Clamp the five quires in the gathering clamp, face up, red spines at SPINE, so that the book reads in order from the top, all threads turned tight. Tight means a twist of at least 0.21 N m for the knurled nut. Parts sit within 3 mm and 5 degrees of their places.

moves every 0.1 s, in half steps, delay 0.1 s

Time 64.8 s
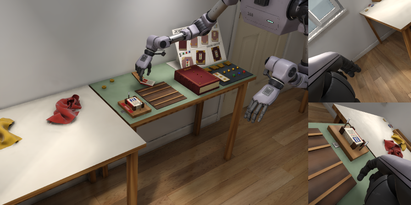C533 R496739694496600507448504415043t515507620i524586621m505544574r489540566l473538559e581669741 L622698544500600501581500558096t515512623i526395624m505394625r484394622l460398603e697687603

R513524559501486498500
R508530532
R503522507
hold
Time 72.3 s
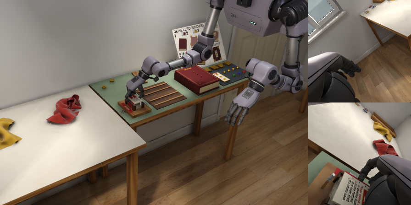C533 R483744631497600503412499453034t515513614i524579615m505545563r488543555l472540551e577687678 L599698537500600500581500558096t515512623i526395624m505394625r484394622l460398603e674687596

R497512501
hold
hold
hold
Rt503514498i499487497
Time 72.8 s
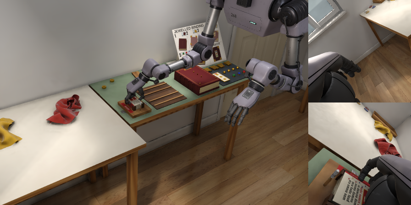C533 R483746631497600504412499452035t515512614i524580615m505545563r488543555l472540551e577687677 L599698537500600500581500558096t515512623i526395624m505394625r484394622l460398603e674687596

Rt501505499i500495499
Rt500500501i500500501
Rt500499501
Rt500499502i500500502
Rt500500502i500500502
Rt500497505i500502505
Rt500498505i500503506
Rt500499503
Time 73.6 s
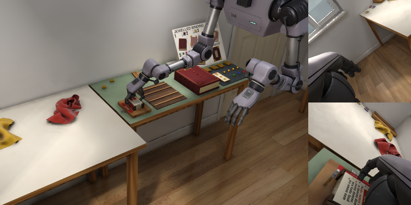C533 R483746631497600504412499452040t515509618i524583619m505545563r488543555l472540551e577687677 L599698537500600500581500558096t515512623i526395624m505394625r484394622l460398603e674687596

Rt500499501i500501501m500499505r500498504l500499503
R500498500i500501499m500498507r500497506l500499504
R499488502m500498508r500498508l500499504
R499476504m500500506l500499505
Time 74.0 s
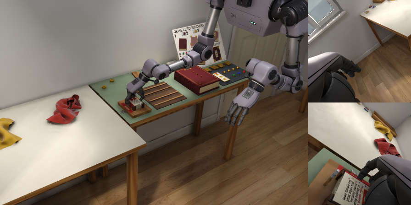C533 R483746631497600504412499452041t515508620i524585622m505543568r489540560l473539554e577687677 L599698537500600500581500558096t515512623i526395624m505394625r484394622l460398603e674687596

R500464514498500499500m500501504r500500504l500499504
R502458526497500498500l500499504
R502454537495500497500r500500502
R502452544495500497500m500500501
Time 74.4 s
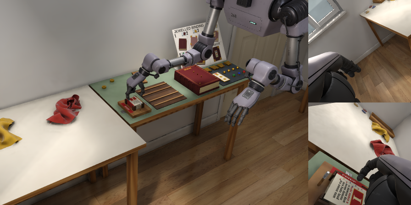C533 R483738635497600503412499453042t515507620i524585621m505544573r489540565l473538559e578687681 L599698537500600500581500558096t515512623i526395624m505394625r484394622l460398603e675687596

R501460539495500497500
R500474529
R499486516
hold
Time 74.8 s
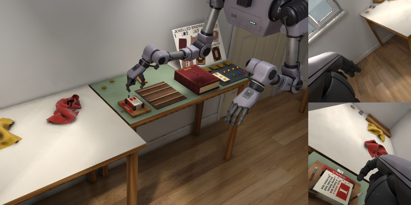C533 R483731642499600500412499453042t515507620i524585621m505544574r489540566l473538560e577688691 L599698537500600500581500558096t515512623i526395624m505394625r484394622l460398603e675687596

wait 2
Rt500499500i500501500m500500501
Rt500495502i500505503m500501512
R500500500498500499500t500490504i501511505m500510532
Rt500485503i501514503m500539546
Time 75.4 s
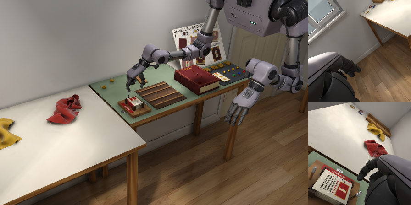C533 R483731643499600500412499453044t515506621i524587622m505543577r489540566l473538560e577688691 L599698537500600500581500558096t515512623i526395624m505394625r484394622l460398603e674687596

Rt500487501i501511501m500559537
Rm500544518
Rt500495499i500504499m500525502
Rm500511499
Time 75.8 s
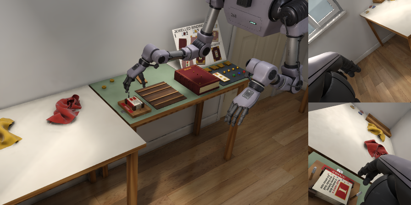C533 R483731643500600499412499453094t515490623i526603625m505595626r489540566l473538560e576688691 L599698537500600500581500558096t515512623i526395624m505394625r484394622l460398603e674687596

Ri500502499
Rm500504500
hold
hold
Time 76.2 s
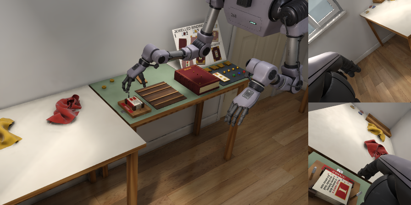C533 R483731643500600499412499453096t515487623i525601626m505606625r489540566l473538560e576688691 L599698537500600500581500558096t515512623i526395624m505394625r484394622l460398603e674687596

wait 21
R499500516t500506501i500502499m500498500
R497500537t500510502i500498500m500495501
R494500566500502500500t500512501i500495499m500492500
R494498585t500511501i499494499m500490500
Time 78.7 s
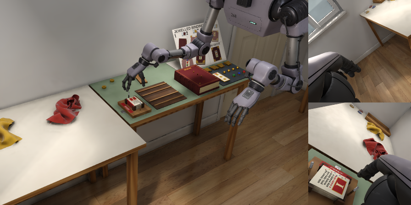C533 R483731650500600499412499453088t515497624i525597627m505601626r489540566l473538560e576687699 L599698536500600500581500558096t515512623i526395624m505394625r484394622l460398603e675687596

R493500601501502498500t500511500i500495499m500489500
R492500605t500505500i499494499m500489500
R490500609500502500500t500505500i500496500m500495500
R491498607i500496500m500495500
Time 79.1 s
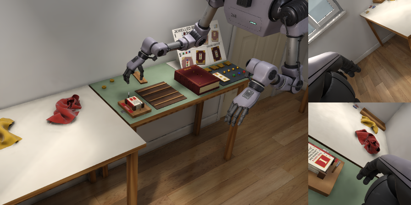C533 R481731671500600500411500454068t515506625i524589625m505589625r489540566l473538560e573679724 L599698537500600500581500558096t515512623i526395624m505394625r484394622l460398603e675687595

R490500609500502500500t501500500i500499500m500499500
R489500606500504500500t500505500i500497500m500497500r500500499l500500499
R489502606t500500499i500499500m500499500r500500501l500500499
R492502598t499500500r500500501l500501500
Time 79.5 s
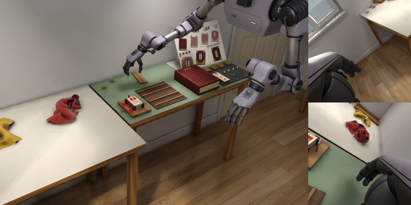C533 R479731694500600500410500456062t515510624i524587626m505586625r489540566l473538559e568663746 L599698537500600500581500558096t515512623i526395624m505394625r484394622l460398603e675687595

R493502575t500498500i500499500m500499500r500500501l500500501
R497502551
R499502526r500500499
Ri500499500
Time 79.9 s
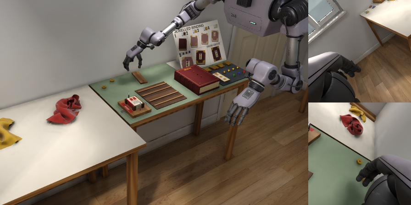C533 R478731706500600499410500456063t515508624i524586626m505586625r489540567l473538560e566654754 L599698537500600500581500558096t515512623i526395624m505394625r484394622l460398603e675687595

R500500500
hold
B499500500
B491496500
B478489500
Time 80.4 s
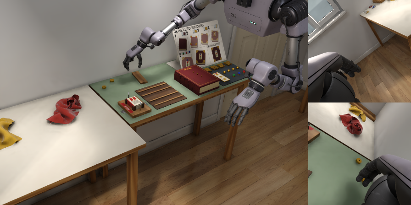C533 R478731706500600500410500456063t515508624i524586626m505586625r489540566l473538560e566653754 L599698537500600500581500558096t515512623i526395624m505394625r484394622l460398603e675687596

B467483501
B465482501
B473487501
R498500496 B488494500
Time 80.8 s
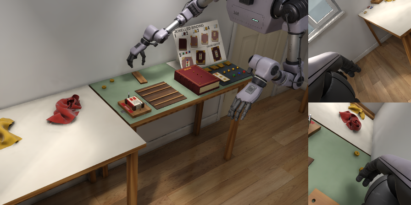C533 R484731718500600500410500456063t515508624i524586626m505586625r489540566l473538560e572653766 L606698549500600501581500559096t515512623i526395624m505394625r484394622l460398603e681687607

hold
R496500495500502500500
hold
hold
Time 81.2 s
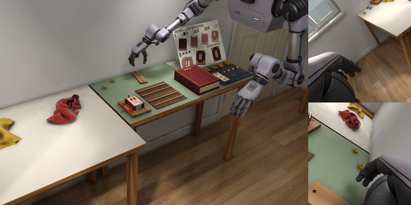C533 R485731720500600499410500456063t515508624i524586626m505586625r489540566l473538560e573653769 L607698551500600500581500559096t515512623i526395624m505394625r484394622l460398603e682687610

hold
R500502500
R500510500
R502520501
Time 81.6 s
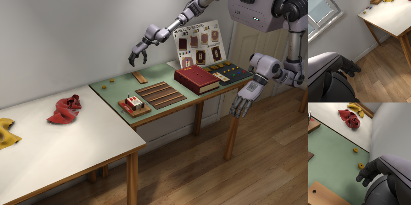C533 R485731720500600500410500456063t515508624i524586626m505586625r489540566l473538560e573653768 L607698551500600500581500559096t515512623i526395624m505394625r484394622l460398603e682687610

R502532501
R502540501
R502538501
R501528503
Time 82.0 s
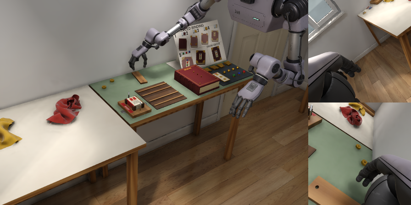C533 R485739721500600500410500456063t515508624i524586626m505586625r489540566l473538560e576661763 L607698551500600500581500559096t515512623i526395624m505394625r484394622l460398603e682687610

R501514503
hold
hold
hold
R499512494502500501500
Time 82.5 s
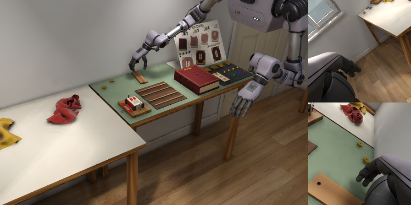C533 R485741721500600500410500456063t515508624i524586626m505586625r489540566l473538560e576662762 L607698551500600500581500559096t515512623i526395624m505394625r484394622l460398603e682687610

R499524487
R499536480
R499544480
R498540484
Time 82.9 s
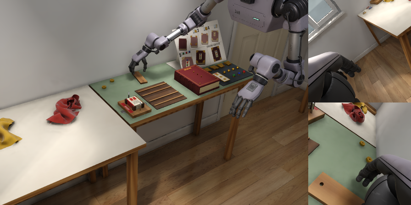C533 R485746719500600500410500456063t515508624i524586626m505586625r489540566l473538560e577667757 L607698551500600500581500559096t515512623i526395624m505394625r484394622l460398603e682687610

R501532488
R499522494
R499516497
hold
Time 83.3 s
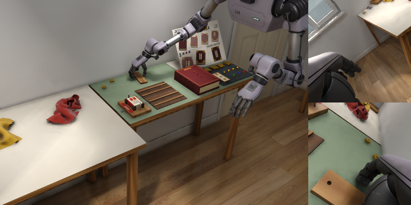C533 R485753716500600500410500456063t515508624i524586626m505586625r489540566l473538560e578673749 L607698551500600500581500559096t515512623i526395624m505394625r484394622l460398603e682687610

R500502500
hold
hold
R502514501t500503500i500497500m500497500
R502524501t500505500i500495500m500495500
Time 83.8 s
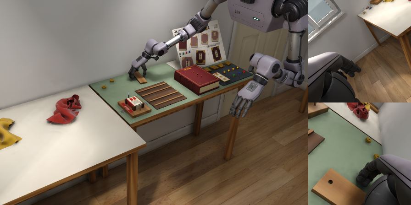C533 R485754716499600500410500456063t515507624i524585626m505585625r489540566l473538560e578673749 L607698551500600500581500559096t515512623i526395624m505394625r484394622l460398603e682687610

R503526502t500506500i500495500m500495500
Rt500507500i500495500m500495500
Rt500507500i500495500
Rm500496500
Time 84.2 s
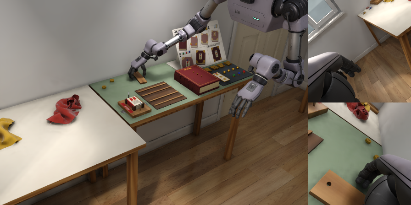C533 R483754715499600500410499456063t515502624i524580625m505579625r489540566l473538560e577673748 L607698551500600500581500559096t515512623i526395624m505394625r484394622l460398603e682687610

R511526505503502499500t500503500i500495500
Rm500496500
Rm500496501
Rm500496501
Rm500496501
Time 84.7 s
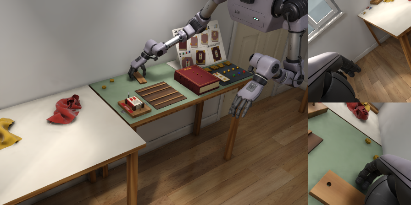C533 R483754715499600500410499456060t515502624i523579625m505575625r489540566l473538560e577674747 L606698551500600500581500559096t515512623i526395624m505394625r484394622l460398603e682687610

R514524507i500495500m500496500
R514512507m500495500
R514496504
R510472485501500498500m500496500
R502446458500498500500i500496500m500496500
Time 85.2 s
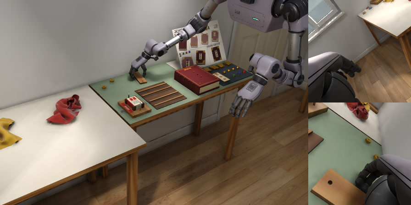C533 R485753716500600501410500457053t515505624i523575625m505570625r489540566l473538560e578673749 L607698551500600500581500559096t515512623i526395624m505394625r484394622l460398603e682687610

R496444427500496500500i500496500m500495500
R496458406500494500500i500496500m500496500
R496470391500494500500i500496500m500495500
R497474390500494500500i500496500m500495500
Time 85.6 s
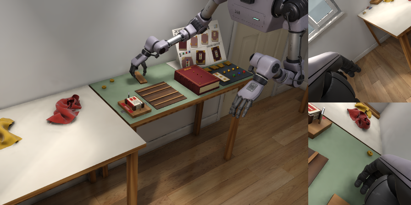C533 R485744702499600501411500454048t515505624i523571625m505566625r489540566l473538560e579675745 L607698551500600500581500559096t515512623i526395624m505394625r484394622l460398603e682687610

R497476392500494500500i500496500m500495500
R497476392498492499500i500496500m500495500
R497476392498492499500i500496500m500495500
R496476394500494500500i500496500m500495500
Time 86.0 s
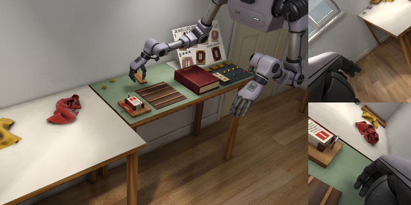C533 R484738676499600500414500449042t515505624i522566625m505559625r489540566l473538560e578684722 L607698551500600500581500559096t515512623i526395624m505394625r484394622l460398603e682687610

R498478395500494500500i500496500m500495500
R496476394500494500500i500496500m500495500
R496476391500494500500i500496500m500495500
R497476392500494500500i500496500m500497500
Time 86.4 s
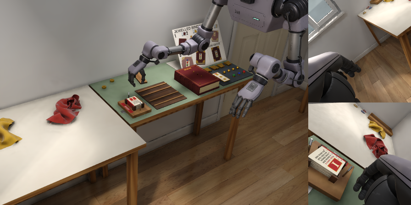C533 R484733657499600500416500446037t515505624i522561625m505553625r489540566l473538560e577686705 L607698551500600500581500559096t515512623i526395624m505394625r484394622l460398603e682687610

R498482398500494500500i500496500
R497490407500494500500i500496500
R497508436i500496500
R498522467i500495500
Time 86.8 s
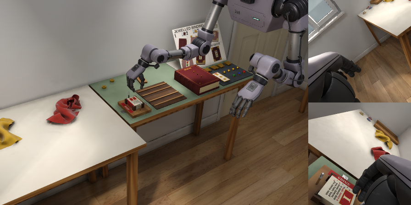C533 R483729635500600500418500443033t515505624i521557625m505550625r489540566l473538560e575684686 L607698551500600500581500559096t515512623i526395624m505394625r484394622l460398603e682687610

R499520490i500495500
Rt500511500i500498499m500497498l500500499
Rt501523499i500494497m500492496r500500498l500500497
Rt500506500i500499500m500501500r500500501l500500499
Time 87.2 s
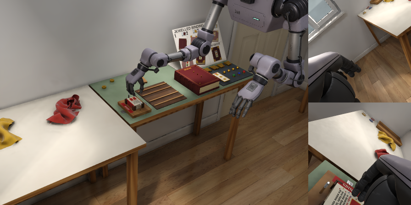C533 R483732631500600500418500442024t515511624i521551625m505549624r489540566l473538559e574683682 L607698551500600500581500559096t515512623i526395624m505394625r484394622l460398603e682687610

Rt500501500m500503502r500500501l500500501
Rt499499501
Rt500506500
Rt500510500
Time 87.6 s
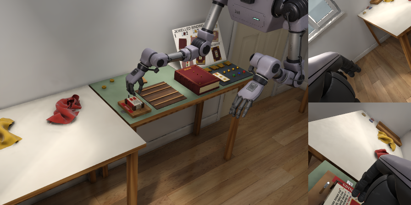C533 R483732631499600500418500442018t515517624i521550625m505550625r489540566l473538559e574683682 L607698551500600500581500559096t515512623i526395624m505394625r484394622l460398603e682687610

Rt500511500
hold
Rt500507500
R500498500t500506500i501506500m500509500
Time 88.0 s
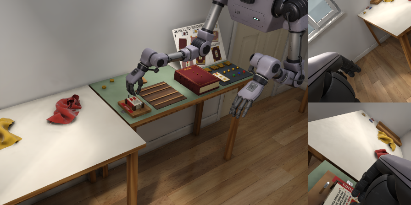C533 R483732631499600500418500442006t515529624i521550625m505550625r489540566l473538560e574683682 L607698551500600500581500559096t515512623i526395624m505394625r484394622l460398603e682687610

R500486507t500501500i501513501m500512500
R501474520t500496500i501514501m500514500
R502476552500502500500t500491500i501513500m500512500
R504488584500504500500t500489500i501511500m500511500
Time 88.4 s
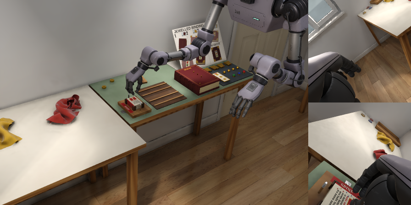C533 R483729633499600500418500442018t515530624i522563626m505563625r489540566l473538560e575684686 L607698551500600500581500559096t515512623i526395624m505394625r484394622l460398603e682687610

R505498607500506500500t500489500i501511500m500511500
R503504610500506500500t500489500i501512500m500511500
R502506612499506497500t500489500i501511500m500511500
R503506615499506497500t500489500i501510500m500510500
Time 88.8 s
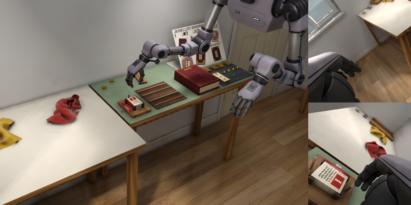C533 R484728653499600500416499445042t515519624i523575626m505575625r489540566l473538560e576686702 L607698551500600500581500559096t515512623i526395624m505394625r484394622l460398603e682687610

R503506618500506500500t500493500
R503506618500506500500
R503506615500506500500
R502506616500508500500
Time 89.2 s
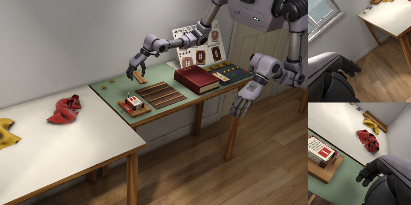C533 R484729677500600500414500449061t515509624i524585626m505585625r489540566l473538560e577682728 L607698551500600501581500559096t515512623i526395624m505394625r484394622l460398603e682687610

R503506615500508500500
R502506612500506500500
R502506612500506500500
R503506608500506500500
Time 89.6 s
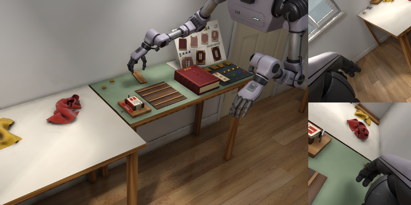C533 R485731701500600500411500454062t515508624i524585626m505585625r489540566l473538560e576670753 L607698551500600500581500559096t515512623i526395624m505394625r484394622l460398603e682687610

R502506583
R502506559500502500500
R501504532
hold
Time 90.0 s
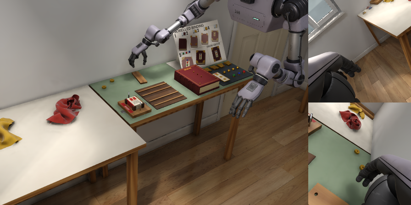C533 R485732720500600500410500456062t515508624i524585626m505585625r489540566l473538560e574654768 L607698551500600500581500559096t515512623i526395624m505394625r484394622l460398603e682687610

hold
hold
R500498500
R500490500e500490500 L500490500e500490500
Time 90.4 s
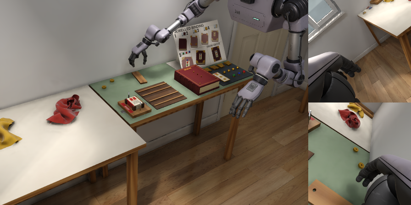C533 R485732721500600500410500456062t515508624i524585626m505585625r489540566l473538560e574654768 L607698551500600500581500559096t515512623i526395624m505394625r484394622l460398603e682687610

R500476500e500476500 L500476500e500476500
R500462500e500462500 L500462500e500462500
R500460500e501460498 L500460500e502458501
R500468500e501470498 L500468500e502466501
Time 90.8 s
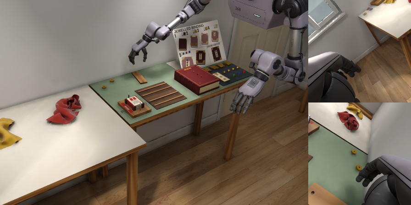C533 R485725721500600500410500456062t515508624i524585626m505585625r489540566l473538560e574647768 L607691551500600500581500559096t515512623i526395624m505394625r484394622l460398603e682680610

Re501488498 Le502484501
hold
hold
R500498500
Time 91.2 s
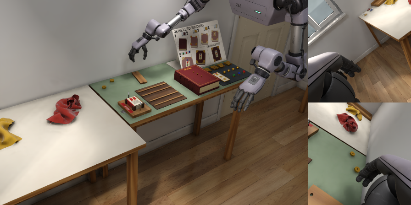C533 R485723721500600500410500456062t515508624i524585626m505585625r489540566l473538560e574646768 L607690551500600500581500559096t515512623i526395624m505394625r484394622l460398603e682678610

L500498500
R500502500
R501518498
R502536497500502500500
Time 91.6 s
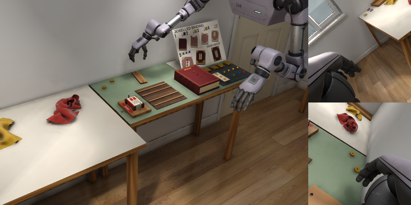C533 R485725721500600500410500456062t515508624i524585626m505585625r489540566l473538560e574647767 L607690551500600500581500559096t515512623i526395624m505394625r484394622l460398603e682678610

R504560498
R501572498
R500566500
R500548500501500498500
